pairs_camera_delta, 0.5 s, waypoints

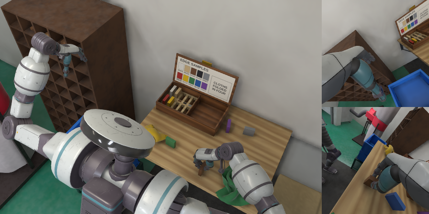R 218 310 1644, 1 64 77, -85 -40 34, 13, tips 22 41 153, 30 74 155, 5 75 154. L -453 -215 1660, 1 64 77, -52 66 -54, 119, tips 21 14 152, 30 -130 154, 6 -130 154. Base. Camera 1524, -1 -64 -77

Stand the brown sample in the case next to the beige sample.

R: position x=+0 y=-12 z=-14 grip=-12 thumb thumb_x=+2 thumb_y=+16 thumb_z=-5 index index_x=-1 index_y=-11 index_z=-4 middle middle_x=+0 middle_y=-6 middle_z=-2 | L: position x=+0 y=+0 z=+0 | base forward=+0 left=+0 turn_left=+0.0
